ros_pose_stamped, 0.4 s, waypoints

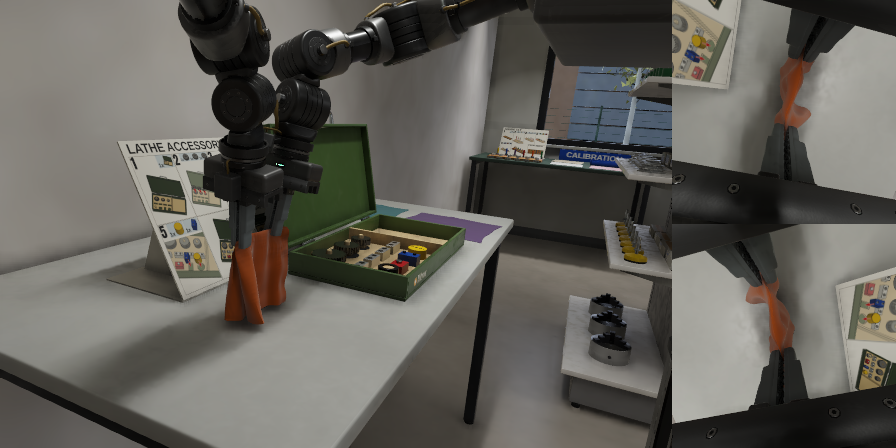R 527 -34 143, 11 16 -98, 99 2 12, 3. L 524 56 144, 12 -15 -98, -99 -2 -12, 3. Base. Camera 67 647 348, 44 -87 -23, -88 -46 7
right_pose: {position: {x: 0.5269, y: -0.0340, z: 0.1434}, orientation: {x: -0.692, y: -0.715, z: -0.096, w: 0.014}}
right_gripper: {position: 0.0035}
left_pose: {position: {x: 0.5237, y: 0.0563, z: 0.1436}, orientation: {x: 0.706, y: -0.701, z: 0.099, w: 0.011}}
left_gripper: {position: 0.0035}
base: {forward: 0.0000, left: 0.0000, turn_left: 0.000}

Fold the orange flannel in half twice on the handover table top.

right_pose: {position: {x: 0.5038, y: -0.0349, z: 0.1290}, orientation: {x: -0.694, y: -0.712, z: -0.109, w: 0.003}}
right_gripper: {position: 0.0000}
left_pose: {position: {x: 0.4995, y: 0.0554, z: 0.1286}, orientation: {x: 0.704, y: -0.702, z: 0.107, w: 0.000}}
left_gripper: {position: 0.0000}
